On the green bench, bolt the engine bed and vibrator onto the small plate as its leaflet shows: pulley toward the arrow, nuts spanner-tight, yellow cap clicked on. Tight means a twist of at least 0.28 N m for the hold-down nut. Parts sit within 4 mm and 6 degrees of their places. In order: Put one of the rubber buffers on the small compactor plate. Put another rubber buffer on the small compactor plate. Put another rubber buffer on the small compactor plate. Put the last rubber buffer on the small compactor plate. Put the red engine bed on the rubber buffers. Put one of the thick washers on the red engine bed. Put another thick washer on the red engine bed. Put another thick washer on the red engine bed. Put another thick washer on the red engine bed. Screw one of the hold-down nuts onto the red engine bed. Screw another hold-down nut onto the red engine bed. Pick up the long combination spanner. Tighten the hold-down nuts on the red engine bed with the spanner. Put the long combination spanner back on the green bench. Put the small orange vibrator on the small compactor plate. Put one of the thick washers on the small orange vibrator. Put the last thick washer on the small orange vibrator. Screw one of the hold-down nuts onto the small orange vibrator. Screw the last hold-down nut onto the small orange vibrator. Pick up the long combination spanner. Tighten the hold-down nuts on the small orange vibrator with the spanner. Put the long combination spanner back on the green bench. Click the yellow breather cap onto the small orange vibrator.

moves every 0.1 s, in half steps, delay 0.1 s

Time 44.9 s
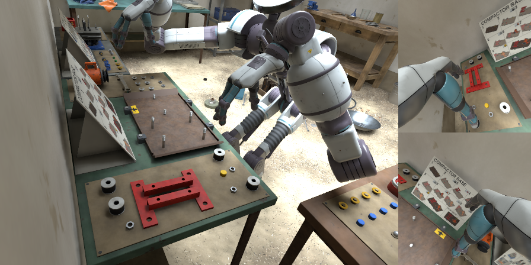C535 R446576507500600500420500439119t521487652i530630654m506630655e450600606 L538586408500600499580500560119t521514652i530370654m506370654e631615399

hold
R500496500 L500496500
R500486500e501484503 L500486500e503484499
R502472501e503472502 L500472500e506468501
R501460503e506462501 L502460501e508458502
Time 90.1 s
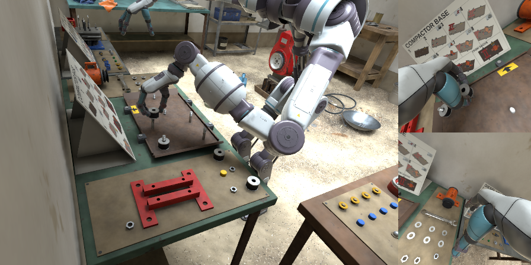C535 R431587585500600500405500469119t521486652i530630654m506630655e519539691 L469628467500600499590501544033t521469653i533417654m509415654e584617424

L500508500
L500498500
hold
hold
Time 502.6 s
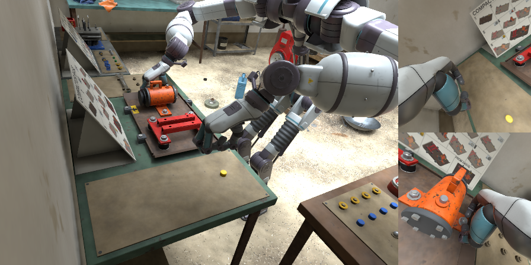C535 R460645531500600500409500458010t524536633i526580635m509554592e491571657 L524607385500600500593500537010t524463633i526420635m509446593e662541380

hold
hold
hold
R501480498
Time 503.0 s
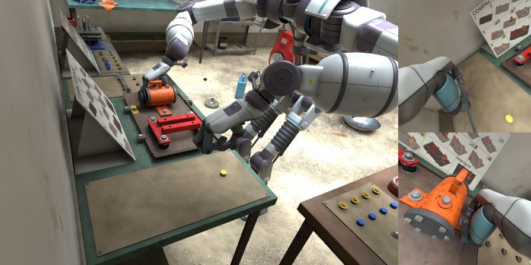C535 R461646531500600500409500458010t524536633i526580635m509554592e491571657 L524607385500600500593501537010t524463633i526420635m509446593e662541380

R500464500
R500462500
R500474500
R498486499
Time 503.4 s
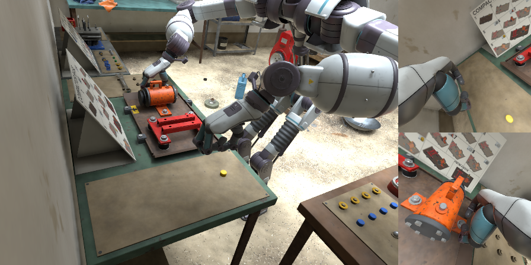C535 R461640531500600500409500458010t524536633i526580635m509554592e491569657 L524607385500600500593501537010t524463633i526420635m509446593e662541380

hold
R500500500
hold
Ri500501500
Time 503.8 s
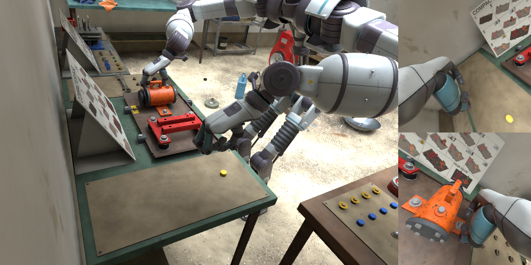C535 R461638530500600500409500458010t524536633i526580635m509554592e491569657 L524607385500600500593500537010t524463633i526420635m509446593e662541380

Rt500497504i500504505m500500505
Rt500483516i499520517m499503524
Rt501466520i502538519m498529550
Rt499457513i507539512m500566554
Rt499467504i506527502m502564535
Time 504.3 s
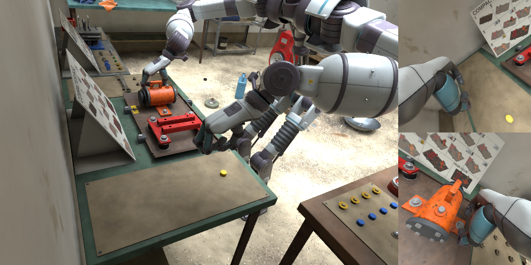C535 R461638530500600500409500458039t524520649i525601652m507558619e491568658 L524607385500600500593500537010t524463633i526420635m509446593e662541380

Rt497482499i506511499m502542513
Ri503505499m501521501
Rm500511499
hold
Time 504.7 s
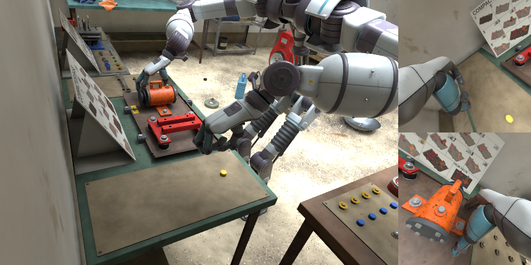C535 R461638530500600500409500458119t522487652i533629654m509624656e491568658 L524607385500600500593500537010t524463633i526420635m509446593e662541380

R496492503t500507501i500497500m500497499
R488478509t500511502i500493501m500492500
R469474522t500513501i500491500m500489500
R446480539t499512500i500494498m500489500e512468532
